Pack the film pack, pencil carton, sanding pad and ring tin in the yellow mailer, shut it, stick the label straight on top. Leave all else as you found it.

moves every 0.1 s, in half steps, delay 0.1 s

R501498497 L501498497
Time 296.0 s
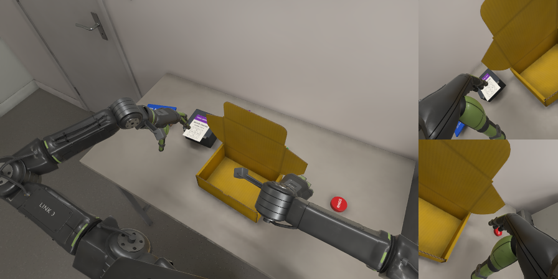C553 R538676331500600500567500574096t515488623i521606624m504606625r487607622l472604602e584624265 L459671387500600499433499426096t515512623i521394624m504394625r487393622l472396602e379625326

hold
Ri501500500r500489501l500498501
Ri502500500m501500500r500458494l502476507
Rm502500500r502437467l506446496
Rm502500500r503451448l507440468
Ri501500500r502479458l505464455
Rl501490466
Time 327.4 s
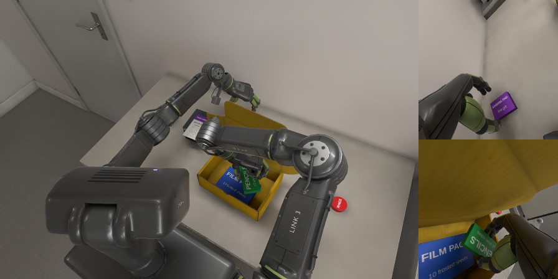C553 R517690358504597476599499511047t515514624i523577626m506576625r490543556l478542551e547617324 L520703442504599515401502514062t515492625i523415625m507414625r490460566l479461559e442664388

R503554501e504554516 L501540497
R502562499499500498500e510564513 L501532497t500495500i500506500m500506500
R500556496e508558510 L501528497t500489500i500513500m500512500
R500542496e505544507 L500522496t500489500i500512500m500512500
R500528496e502534506 L500512496t500490500i500508500m500512500
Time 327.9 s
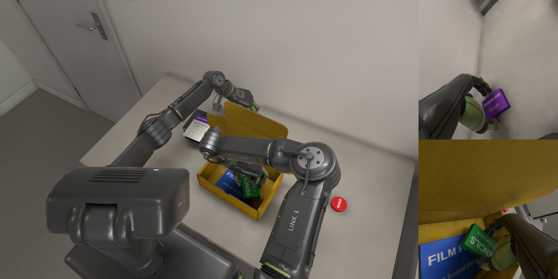C553 R517704359504597476599498511047t515514624i523577626m506576625r490543556l478542551e548631327 L520713442504599515401502514046t515485625i523424625m507423625r490460566l479461559e443667387

R501520497t501510499i500494499m500496499e501528504 Lt501500500i501500500m499500500
R501512497t500503500i500498500m500499500 L499506496t501495499i500501500m499501499r500500499l500500499
R502506499t500499500i500501500m500501500 L499508496t501489498i499504499m500503498r500500497l500500497
Rt500497500i500503500m500503500 Lt502487498i499506499m500505499
Rt500496500i500505500m500505500 L499506496r500500497l501500497
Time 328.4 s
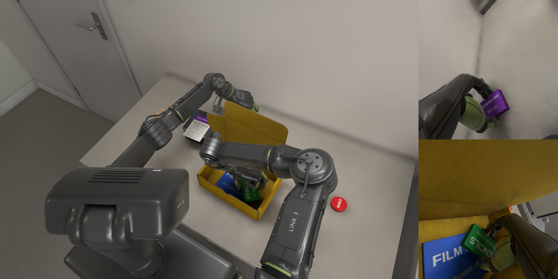C553 R518709359505597476599498511050t515513624i524578626m506577625r490543556l478542551e549635327 L520713442505599516401502514043t514484624i523425625m506425625r490460564l479461557e443667387

R499496498t500494500i500507500m500508500r500499502l500499504 Lt502486498i500507499m500506499r500500497
R499490498t500497500i500505500m500505500r500498506l500499503 L499504496l501499498
R501476497t500499500i500502500r500498506l501498505e500474496 L499500496r500500497l500500498
R501460497t500501500r500500502l500500503e498460494 L499496496
R501440497r500499503l500501503e498446490 L499490496r500499497l500500498
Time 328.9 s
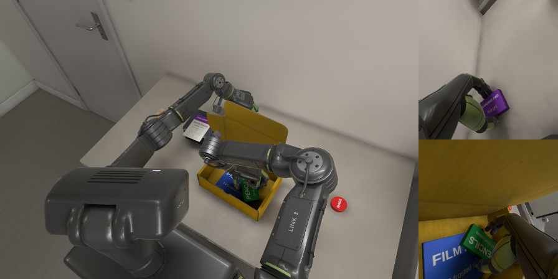C553 R518706359505597476599498511062t515508624i524585626m506584625r490541562l478540555e548630327 L520713442504599515401502514043t515484624i524426625m506425625r490460560l479460554e443667387

R499426496r500499503l500500502e495434487 L499480496
R499422492e488420481 L499462496
R499426487r500500502e484418476 L500450494r500499499l500499499
R499442481l501500501e491438478 L500456494
R500460478e497458482 L499468496
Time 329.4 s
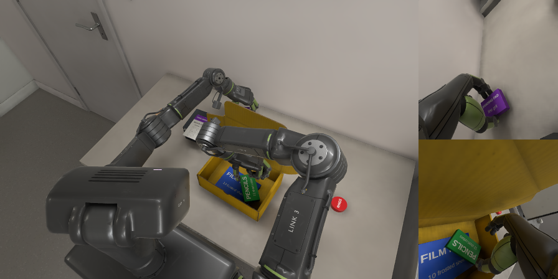C553 R517687357505597476599498511061t515509624i524585626m506584625r490540565l478540558e545611322 L520706442504599515401502514043t515483624i524426625m507426625r490459557l479459552e442665388

R501480487e500478489 L501482497t501487498r499499499l500499499
Rl500499501e500494496
hold
hold
R500498496
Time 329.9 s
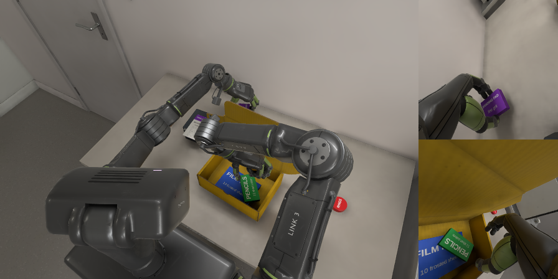C553 R517684355505597476599498511061t515509624i524585626m506584625r490540566l478539559e545608320 L520703442504599515401502514043t515483624i524426625m507426625r490458556l478458551e442664388

hold
R512500491503500501500t500498500i500502500m500502500 L494490491
R529502480505500502500 L485474484
R553504466509500501500m500502500 L472454473502502499500
R576506452514500498500 L460436460502504499500
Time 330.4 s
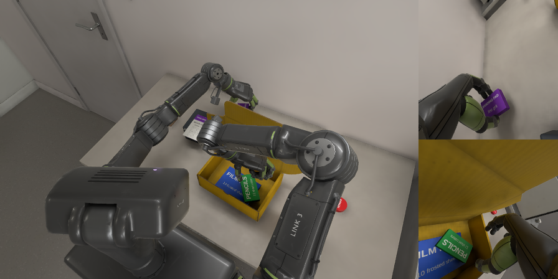C553 R521684353504597478599498511064t515507624i524586626m506586625r490540566l478539559e552607316 L518700440504599516401502514043t515483624i524426625m507426625r490458556l478458551e436665390

R589508443517500500500 L453424452502504499500
R592508439515500500500 L449420449
R595508442515500500500e576496411 L450420451500504500500
R598510448516502502500 L450420451500504500500
R599510456517502506500 L451420453502504499500
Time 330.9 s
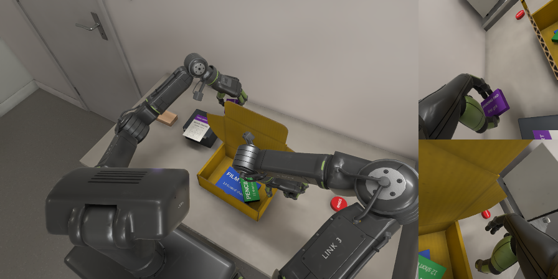C553 R546687339504600493599497511065t515507624i524586626m506587625r490540566l478539559e573606293 L505680428506598518402502518043t515483624i524426625m507426625r490458556l478458551e420663392

R603512467516502509500 L451420453e457474505
R603520482514502507500e558548397 L449422449500504500500e459472506
R600530501508504503500e542558433 L446426446500504500500e463476504
R595540518499504498500e529562471 L445440438e459482499
R588546527495504493500e519556499 L445460427500502500500
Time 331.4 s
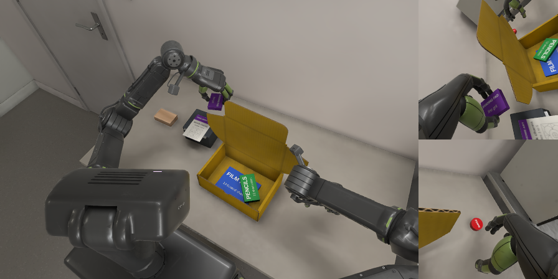C553 R573693336498600504600502508065t515507624i524586626m506587625r490540566l478539559e587619271 L491660415507598519402503521043t515483624i524426625m507426625r490458556l478458551e408657392

R573544527495504493500 L449482417501502502500
R554532521496504495500 L457502409
R533518513 L475524406
R513506506499500498500 L498542410496500501500
L522556420496502501500
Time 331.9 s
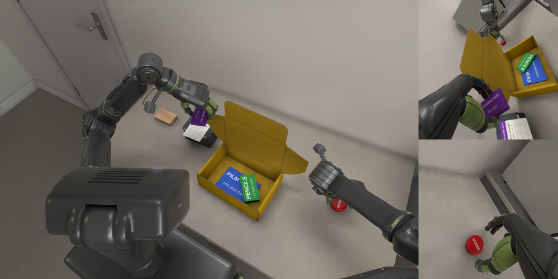C553 R589702341501600500600499505065t515507624i524586626m506587625r490540566l478539559e588625273 L481660393506598520402502521043t515483624i524426625m507426625r490458556l478458551e397660389

L540562432496504501500
L546564438496504501500
L549566439496504500500
L549566439496504500500
L547564440496506500500
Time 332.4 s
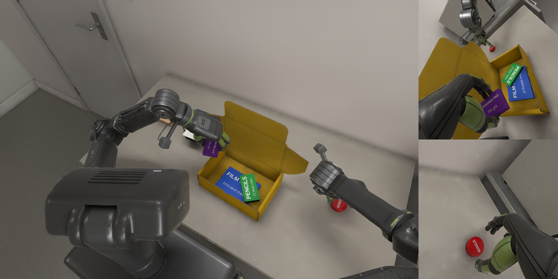C553 R589702341501600500600499506065t515507624i524586626m506587625r490540566l478539559e588625273 L493677375506598517403502524043t515483624i524426625m507426625r490458556l478458551e406670388

L537556453
L522546470
L507530486
L500514496
hold
